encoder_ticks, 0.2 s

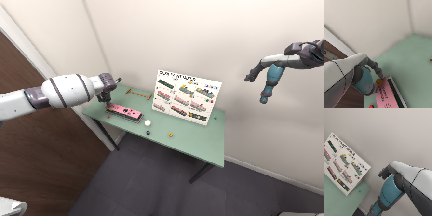R joints 78 67 -35 128 -116 92 -132, 616 -318 369, 0 0 -100, 100 0 0, 119, tips 21 -14 152, 30 130 154, 6 130 155. L joints 88 63 -81 98 44 -94 115, 696 507 66, -2 -1 -100, -21 -98 1, 2, tips 6 -43 152, 39 -75 154, 9 -56 87. Torso joints 483. Base. Head 9 48. Camera 192 13 645, 67 11 -74, 16 -99 0
2936,2811,1654,3501,728,3099,542,119,21,-14,152,30,130,154,6,130,155,3045,2768,1121,3169,2551,975,3362,2,6,-43,152,39,-75,154,9,-56,87,483,0,0,2048,2151,2590

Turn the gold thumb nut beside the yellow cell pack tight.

2936,2811,1653,3501,728,3099,542,119,21,-14,152,30,130,154,6,130,155,3045,2768,1121,3169,2551,975,3361,13,21,-35,152,25,-82,154,9,-56,86,483,0,0,2048,2150,2591
